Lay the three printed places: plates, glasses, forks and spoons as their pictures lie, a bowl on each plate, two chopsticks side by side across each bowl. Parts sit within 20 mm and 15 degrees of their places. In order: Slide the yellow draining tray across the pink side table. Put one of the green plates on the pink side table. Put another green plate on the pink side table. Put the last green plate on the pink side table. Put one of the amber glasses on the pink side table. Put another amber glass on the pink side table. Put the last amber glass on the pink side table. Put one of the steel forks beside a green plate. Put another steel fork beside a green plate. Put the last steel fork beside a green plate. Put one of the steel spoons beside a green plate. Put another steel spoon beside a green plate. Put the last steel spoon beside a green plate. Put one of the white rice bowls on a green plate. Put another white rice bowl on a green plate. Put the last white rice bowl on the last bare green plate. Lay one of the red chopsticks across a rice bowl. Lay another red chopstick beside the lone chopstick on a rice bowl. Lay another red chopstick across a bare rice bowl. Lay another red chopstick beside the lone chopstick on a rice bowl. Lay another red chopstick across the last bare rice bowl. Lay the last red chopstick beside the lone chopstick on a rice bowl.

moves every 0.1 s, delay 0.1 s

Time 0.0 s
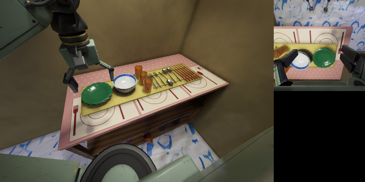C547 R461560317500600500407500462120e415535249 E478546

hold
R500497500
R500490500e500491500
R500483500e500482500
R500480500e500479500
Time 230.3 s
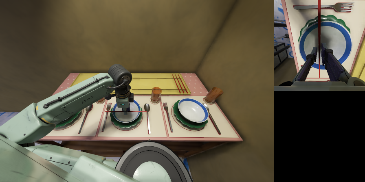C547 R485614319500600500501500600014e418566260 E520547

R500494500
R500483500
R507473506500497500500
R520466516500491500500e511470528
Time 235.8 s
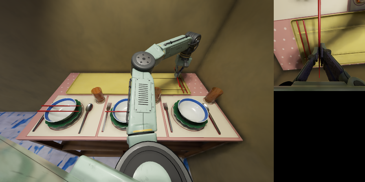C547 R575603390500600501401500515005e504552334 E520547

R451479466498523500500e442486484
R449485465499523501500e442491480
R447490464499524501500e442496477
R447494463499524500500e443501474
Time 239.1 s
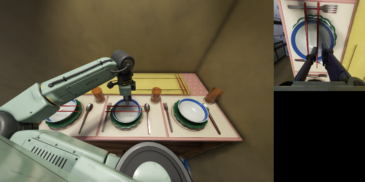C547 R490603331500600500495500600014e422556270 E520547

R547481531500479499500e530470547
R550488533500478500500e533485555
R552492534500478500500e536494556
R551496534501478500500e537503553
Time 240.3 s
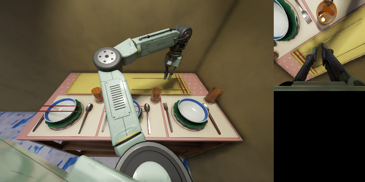C547 R555595374499600499414500551014e476546327 E520547

R551512535501477500500e561507515
R550518534502478500500e561512511
R547523533502479500500e561517507
R541532529501482500500
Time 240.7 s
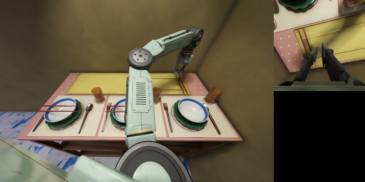C547 R578600388499600499402500520014e504549334 E520547

R533540524501485500500
R520538515502491500500
R508530508502496500500
R500516504
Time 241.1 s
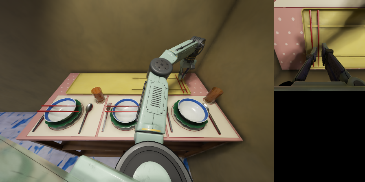C547 R590615396499600499400499501014e525560334 E520547

hold
R499501500
hold
R500502500
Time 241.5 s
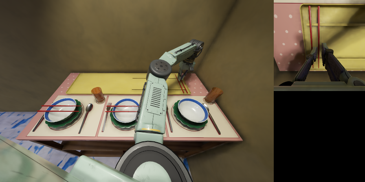C547 R590617397500600500400500501014e525562335 E520547

R501507499
R501513498
R501519498
R501521499e497507501
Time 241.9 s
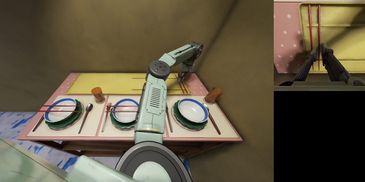C547 R591622396500600500400500501014e524564336 E520547

R501517499e499505501
R500511500e498503500
R499506500
hold
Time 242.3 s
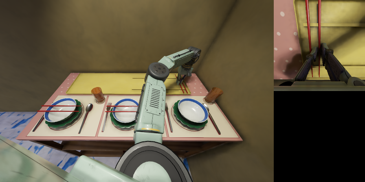C547 R591628396499600500400499501014e523566336 E520547

hold
hold
R501500500500500500486
hold
R500500500
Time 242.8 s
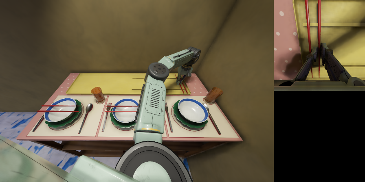C547 R591628396500600500400500501010e523566336 E520547

hold
hold
hold
R500495500
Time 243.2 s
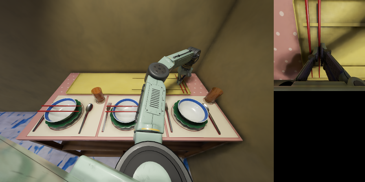C547 R591628396499600500400499501005e523566336 E520547

R500487500
R500476494500504500500
R499464484500510500500
R497462470500518500500
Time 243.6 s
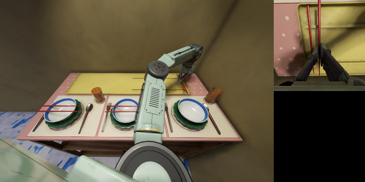C547 R591621394500600501400500505005e523563336 E520547

R495468455499526500500e467476498
R494479445499531500500e464479497
R493487441499534500500e466486497
R493494439498535501500e471492497
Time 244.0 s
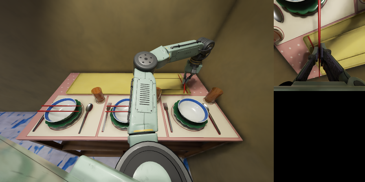C547 R589608374500600502410499544005e509553335 E520547

R494497439498536501500e476495497
R494499440498536500500e481499498
R494501438498536500500e484500498
R493501438499536501500e488501499
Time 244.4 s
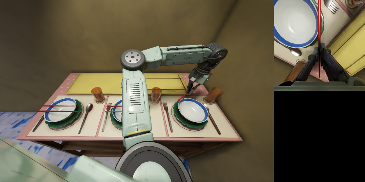C547 R586607348500600501445499584005e497550333 E520547

R494501438499536501500e493503500
R495502445499532500500e496505501
R496503458499525500500e500504501
R497507473499516501500
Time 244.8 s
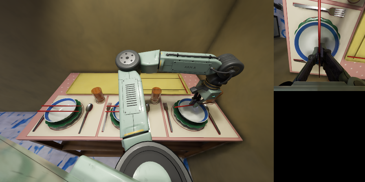C547 R583608323500600501491499600005e494551333 E520547

R499513487
R500515497499502500500
R501513500
R500508500
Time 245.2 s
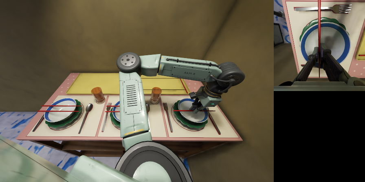C547 R583613319500600500501500600005e494554334 E520547

R500504500
hold
hold
R500500500500500500510
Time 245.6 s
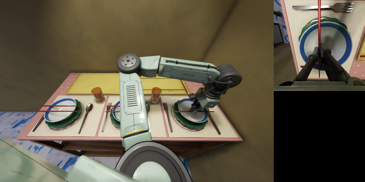C547 R583614319500600500501500600005e494555334 E520547

R500500500500500500508
hold
hold
R500498500
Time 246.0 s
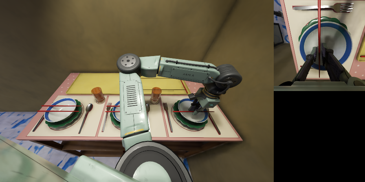C547 R583614319500600500501500600014e494555334 E520547

R500490500
R501482501500499500500
R502480506500496500500e500489497
R503481515500491500500e501487496
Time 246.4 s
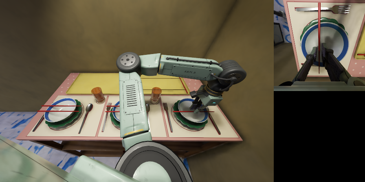C547 R583609319500600500500500600014e494553334 E520547

R505486533500482500500e502490497
R508492548500473500500e506494499
R510496557500467500500e511496500
R511497559500465500500e515498501
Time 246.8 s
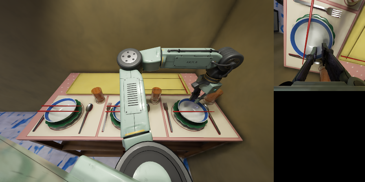C547 R586604335500600500469500595014e495549333 E520547

R511499559500466500500e519500502
R511500560501466500500e522501502
R511502560502466500500e526503502
R511503560501465500500e530506501
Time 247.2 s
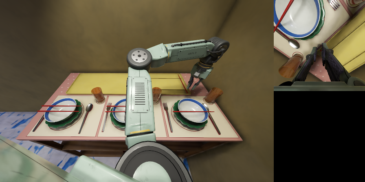C547 R591603361500600499426500567014e504549334 E520547

R510507558501466500500e535509501
R510511559502466500500e542514501
R510520554502469500500e545520500
R509527546501473500500e546523496
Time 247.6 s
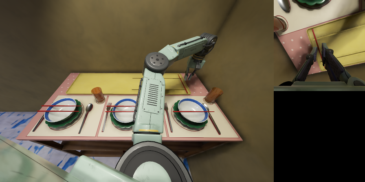C547 R595606386500600499403500523014e520553334 E520547

R506528531502482500500
R503524515502491500500
R501514505
hold
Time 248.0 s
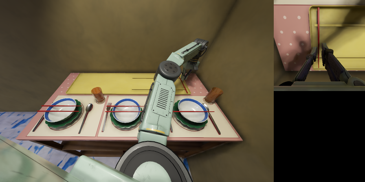C547 R597617397500600499400500501014e534562333 E520547

hold
hold
R501507499
R502514498
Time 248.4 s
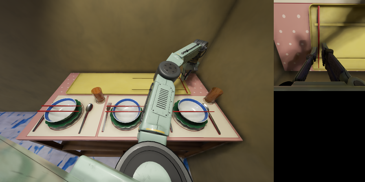C547 R597617397500600500400500501014e533562333 E520547

R502520498
R501520499
R500517499
R500512499500501500500
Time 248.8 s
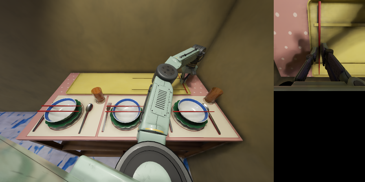C547 R598626396500600500400500501014e532566334 E520547

R501506500
hold
hold
hold
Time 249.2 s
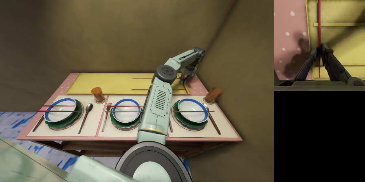C547 R598628396500600500400500502014e532568334 E520547

R500500500500500500486
hold
hold
hold
hold
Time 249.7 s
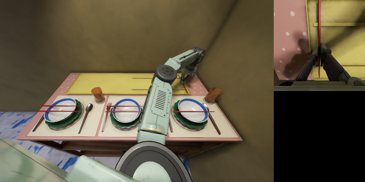C547 R598628396500600500400500502005e532568334 E520547

hold
R500495499
R499486499
R498474494500504500500e493483499
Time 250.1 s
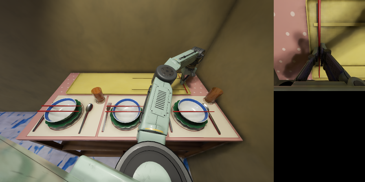C547 R598627396500600500400500502005e532567334 E520547

R497462483500511500500e481474499
R493460468500521500500e468472502
R489470453499531500500e457476502
R487481443499537500500e455481501
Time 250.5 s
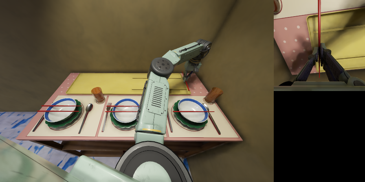C547 R596613388500600501402500519005e523558334 E520547

R487489438499541501500e458487499
R487495438498541501500e465493498
R487499437498542501500e469496498
R486500437498542500500e473499498
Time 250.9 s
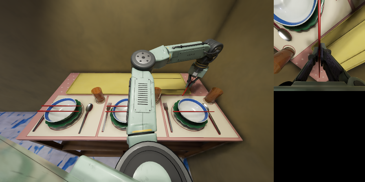C547 R591607363500600501428499570005e505551334 E520547

R486501436498543500500e477501498
R487502441499539501500
R490502453499531501500
R493506468499521500500
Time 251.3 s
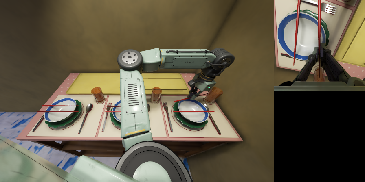C547 R584608334500600501486499599005e494551333 E520547

R497511485499510500500
R500514495499504500500e500506502
R501513499e501503501
R500509499
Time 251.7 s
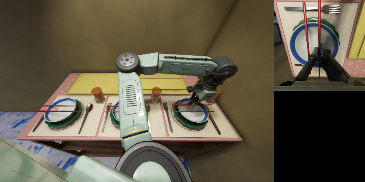C547 R583612328500600500501500600005e493554334 E520547

hold
R500501500
hold
hold
hold
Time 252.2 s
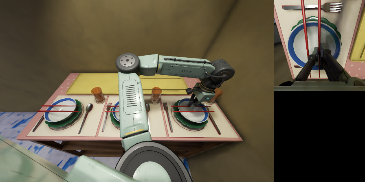C547 R583614327500600500501500600005e493554334 E520547

R500500500500500500510
R500500500500500500508
hold
hold
R500498500
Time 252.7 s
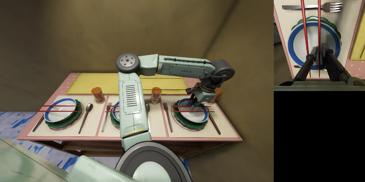C547 R583614327500600500501500600014e493554334 E520547

R500491501
R500484501
R500481500
R500482500
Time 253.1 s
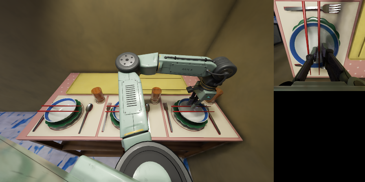C547 R583611328500600500501500600014e493553334 E520547

R500489500
hold
hold
R500500500
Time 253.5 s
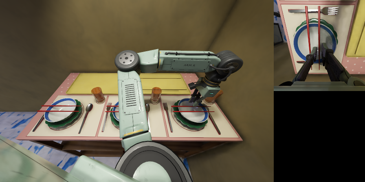C547 R583606328500600500501500600014e493551333 E520547

R500498500500500500540
R500488500500500500540
R499475500500500500540e500486495
R495458499500500500540e498479492
R490444499500500500540e495475489
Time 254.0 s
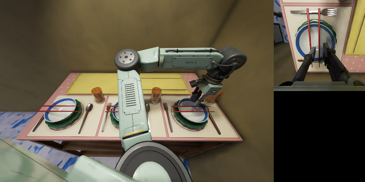C547 R583600328500600500501500600027e493548332 E520547

R482440498500500500535e490475487
R475442497e484477486
R465447496e476482485
R456456494e469488484
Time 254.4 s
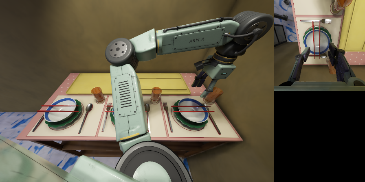C547 R574572326501600501501499600066e485536325 E520547

R447466494e461495483
R442475493e456502482
R437483492499500501500e452508480
R436491492e450512476
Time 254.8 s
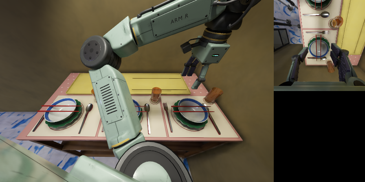C547 R554559324501600501501499600070e471536319 E520547

R434497492e446509466
R433500492e444505454
R435501492e449502446
R435503492e452502438
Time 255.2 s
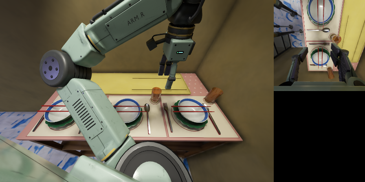C547 R526557321501600500501500600070e448540305 E520547

R436505492e459503435
R439506492e467504437
R453509494e477507452
R468510496e485508468
